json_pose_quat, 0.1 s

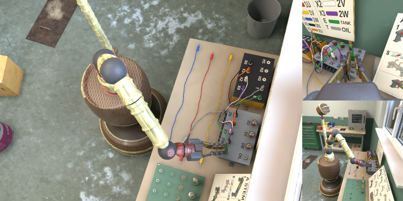R 631 -409 158, 84 17 -51, 20 -98 0, 12. Camera 609 -799 1788, -19 35 -92, 98 9 -17
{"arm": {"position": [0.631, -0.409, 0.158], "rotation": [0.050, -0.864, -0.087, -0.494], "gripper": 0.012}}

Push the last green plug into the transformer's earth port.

{"arm": {"position": [0.630, -0.409, 0.154], "rotation": [0.055, -0.853, -0.085, -0.512], "gripper": 0.000}}
